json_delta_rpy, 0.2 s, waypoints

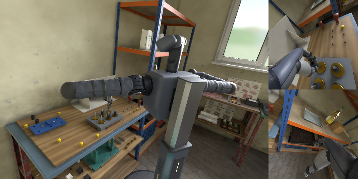R 391 -431 229, 0 0 -100, 100 5 0, 96, tips 15 -12 123, 21 106 124, 4 106 125, -13 107 122, -28 104 102. L 408 261 111, 0 0 -100, -89 45 0, 12, tips 15 -34 125, 25 -60 126, 6 -62 125, -10 -43 56, -22 -41 51. Base. Camera -585 569 632, 84 -44 -33, -42 -90 12

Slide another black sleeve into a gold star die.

{"right": {"position": {"x": -0.1, "y": 0.1, "z": 0.0}}, "left": {"position": {"x": 0.1, "y": 0.0, "z": -4.9}, "grip": 0.00, "thumb": {"thumb_x": 2.5, "thumb_y": -18.2, "thumb_z": -6.1}, "index": {"index_x": -2.1, "index_y": 10.3, "index_z": -3.3}, "middle": {"middle_x": -0.5, "middle_y": 7.8, "middle_z": -3.0}, "ring": {"ring_x": -0.1, "ring_y": 0.4, "ring_z": 0.0}, "little": {"little_x": 0.5, "little_y": 0.2, "little_z": 0.2}}}
